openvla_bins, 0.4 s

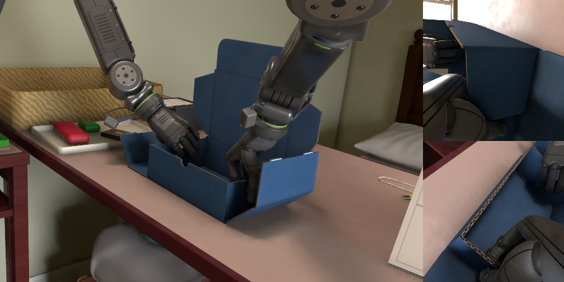R 58 92 756, 9 100 3, -62 3 78, 0, tips 11 30 104, 18 41 105, 3 43 104, -11 37 101, -23 40 91. L -54 36 940, 42 67 61, -57 -33 75, 0, tips 13 -36 105, 16 -46 105, 3 -46 105, -10 -43 102, -23 -42 92. Base. Camera 1124, 10 -96 -27

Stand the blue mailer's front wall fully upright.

128 128 128 128 128 128 0 128 128 128 129 129 129 127 127 128 128 128 128 128 128 128 127 128 128 128 128 128 0 128 128 128 128 128 128 128 128 128 128 128 128 128 128 128 128 128 128
